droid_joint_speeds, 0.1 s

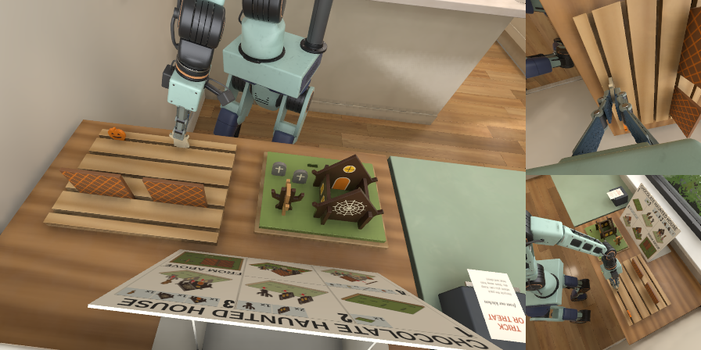R joints -12 14 -4 126 -27 39 99, 427 -25 60, 10 -29 -95, 94 35 0, 7. Torso joints 328. Camera 772 340 545, -54 -21 -81, -45 89 7

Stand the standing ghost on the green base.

[0.02, -0.14, 0.02, -0.04, 0.07, 0.16, -0.10, 1.00, 0.001]
